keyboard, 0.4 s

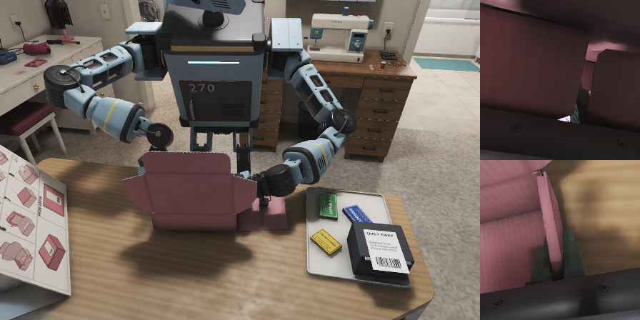R -231 640 634, -1 79 -61, -100 0 2, 9. L -78 624 659, -93 37 6, -6 0 -100, 21. Base. Camera 669, 0 59 80, 100 -1 0

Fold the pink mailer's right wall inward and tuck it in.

R> f12 q1 x1
